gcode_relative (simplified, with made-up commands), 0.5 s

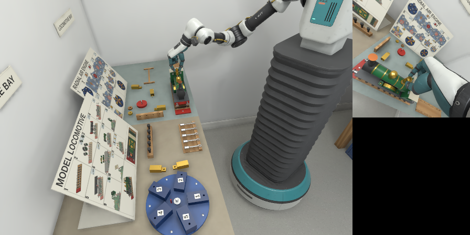R 472 -462 1019, 0 -1 -100, 87 -49 0, 5, tips 16 32 124, 16 60 125, 7 45 63, -10 42 56, -22 42 50. Base. Camera 1020 343 1553, -40 -62 -67, -80 59 -8

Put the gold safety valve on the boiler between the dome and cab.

G91 G1 X0.2 Y-0.4 Z-10.4 A0.0 B0.0 C0.0 S0.0
